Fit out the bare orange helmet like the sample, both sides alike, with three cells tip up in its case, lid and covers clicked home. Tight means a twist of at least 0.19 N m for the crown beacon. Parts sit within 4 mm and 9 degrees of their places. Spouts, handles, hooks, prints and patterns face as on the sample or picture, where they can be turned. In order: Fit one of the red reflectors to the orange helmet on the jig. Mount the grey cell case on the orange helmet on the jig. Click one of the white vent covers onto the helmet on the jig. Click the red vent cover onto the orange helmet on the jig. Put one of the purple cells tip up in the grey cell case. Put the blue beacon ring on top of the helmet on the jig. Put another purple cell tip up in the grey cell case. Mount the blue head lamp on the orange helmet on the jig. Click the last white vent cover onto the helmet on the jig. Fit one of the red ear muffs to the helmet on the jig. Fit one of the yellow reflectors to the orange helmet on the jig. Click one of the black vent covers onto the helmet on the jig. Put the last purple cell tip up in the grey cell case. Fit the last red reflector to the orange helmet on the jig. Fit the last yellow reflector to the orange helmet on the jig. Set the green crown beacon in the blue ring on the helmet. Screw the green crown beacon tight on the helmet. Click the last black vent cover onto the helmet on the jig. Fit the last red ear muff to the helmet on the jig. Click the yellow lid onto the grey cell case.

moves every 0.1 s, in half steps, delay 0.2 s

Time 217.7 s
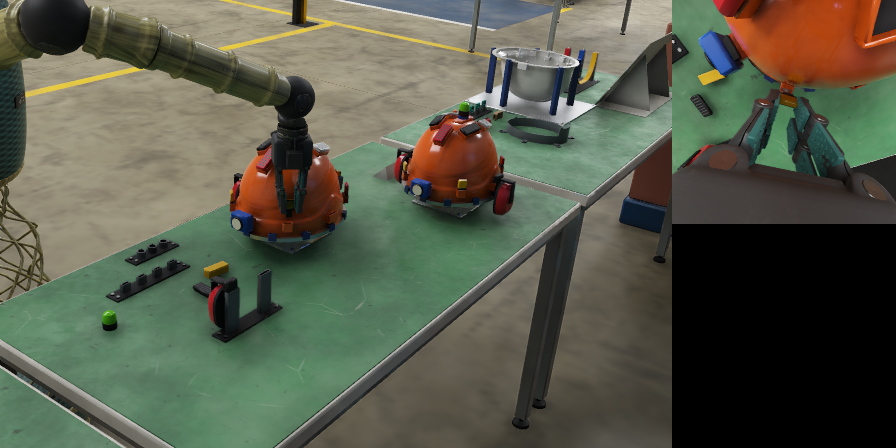C525 R484673651500600500598500518021e384572600

R500514500
R499514502
R499514502
hold
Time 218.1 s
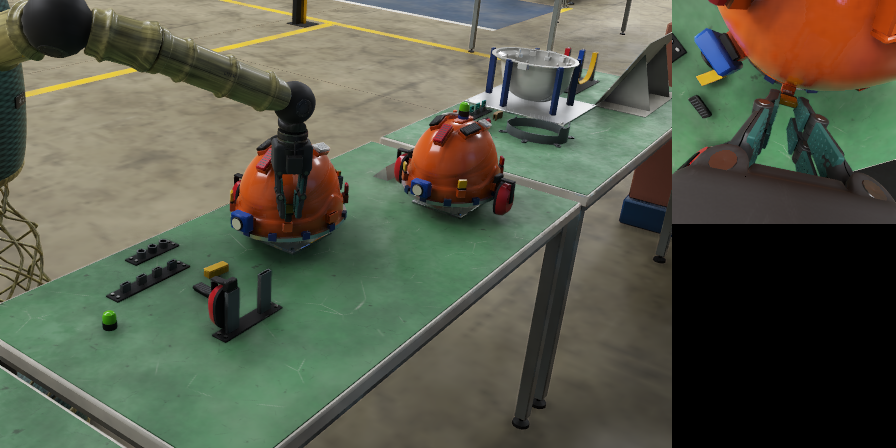C525 R484676650499600500598501518021e385573600

R498504499
hold
R500500500
hold
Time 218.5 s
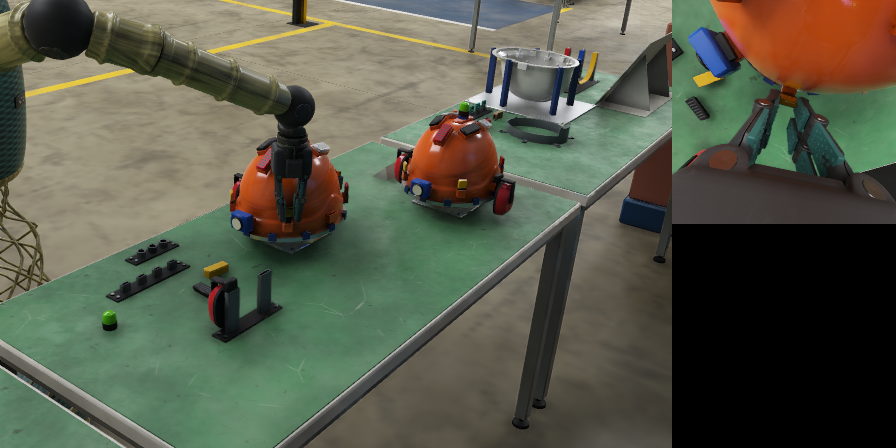C525 R484678650499600500598501518021e385574600

hold
R500504500
R500510500
R500518500
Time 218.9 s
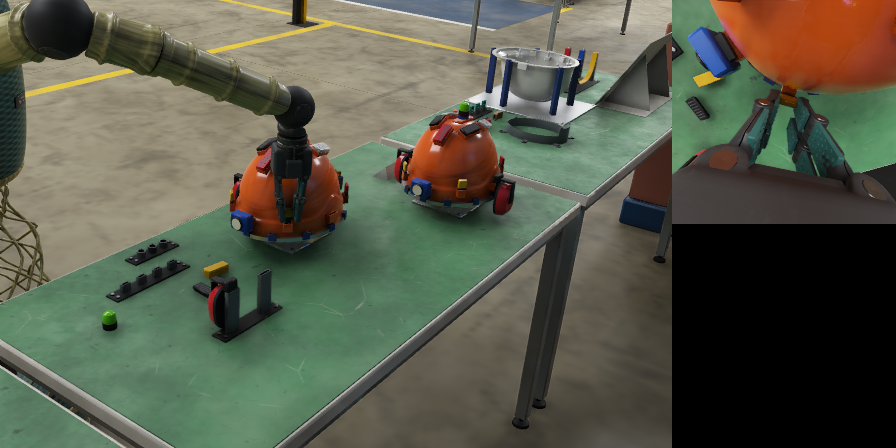C525 R484678650499600500598501518021e385574600

R500520500
R498516499
R498510499
hold
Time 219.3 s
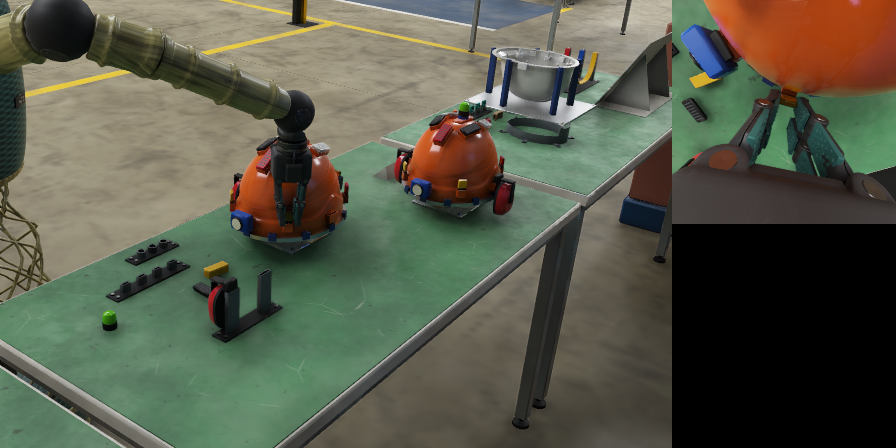C525 R484680650499600500598501518021e386575600

hold
R498506499
R498500499500500500511
hold
R500498500
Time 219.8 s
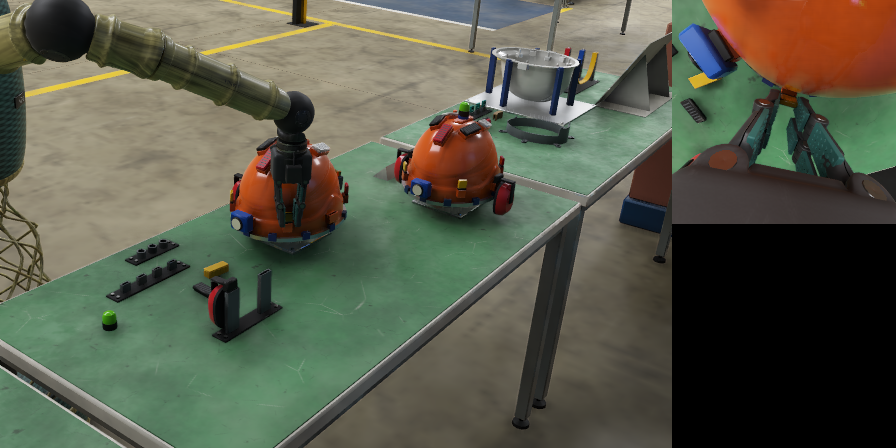C525 R484680650500600500598500518021e386575600

hold
R499496502
R499492502
R499486502
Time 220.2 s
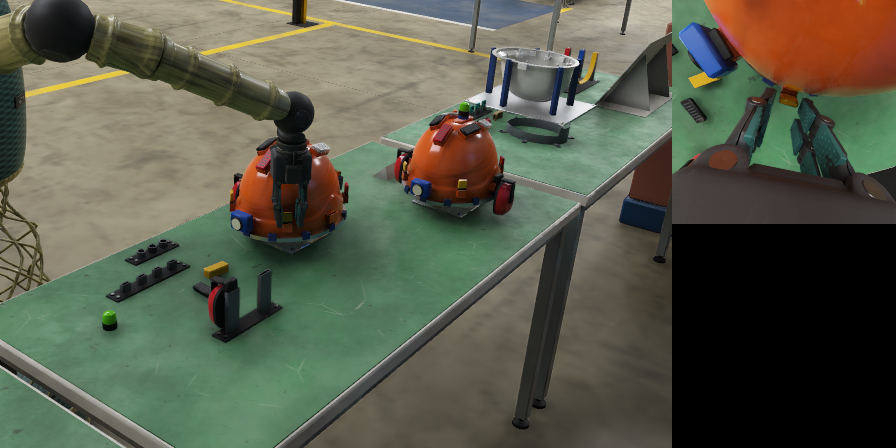C525 R484680650500600500598500518032e386575600

R498476499e493494494
R493466496e487490488
R480462484500498500500
R465466471500496500511
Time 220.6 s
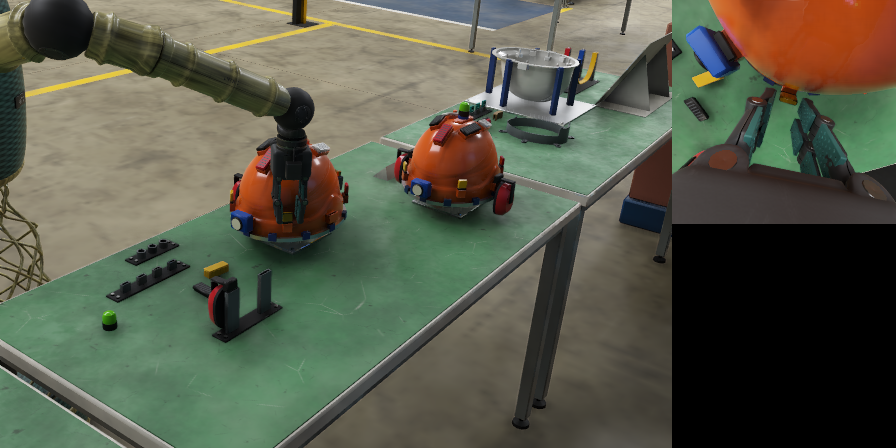C525 R484677650500600500598500518032e384573599

R443480452500492500500
R428494439500490500500
R416510430500490500500e427502421
R411522426499490502500e423512419
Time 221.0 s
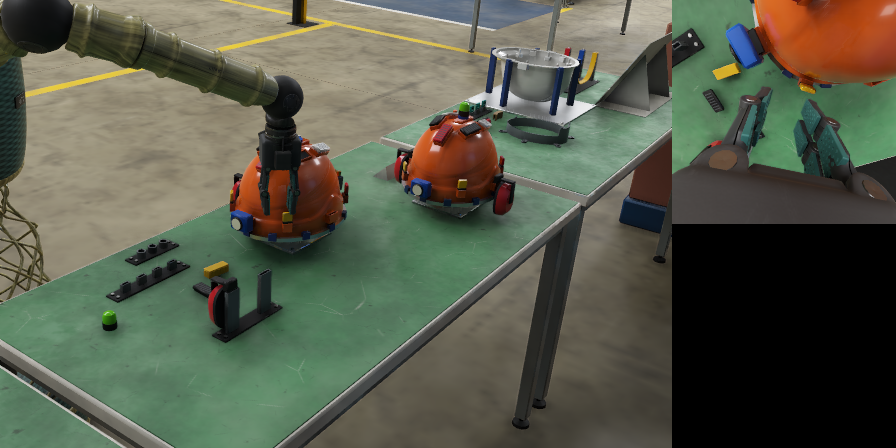C525 R474671642500600500597500522043e373569588

R408528423499490502500e419516420
R408528423499490502500e416518424
R408528423499490502500e412526424
R409528426500490500500
